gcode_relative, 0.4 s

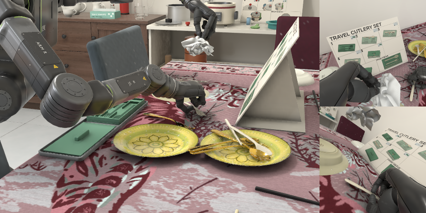R 551 -32 759, 32 32 -89, 80 40 43, 0, tips 18 36 106, 19 54 108, 7 45 65, -11 42 57, -22 42 52. L 579 154 954, -13 -41 -90, -95 30 0, 0, tips 17 -41 125, 26 -51 126, 8 -48 126, -10 -43 56, -22 -42 51. Base. Camera 479 -1302 1197, -3 95 -32, 100 3 -1

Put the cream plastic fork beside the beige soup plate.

T1 G91 G1 X0.0 Y0.7 Z-3.9 A0.0 B0.0 C0.0 S0.2
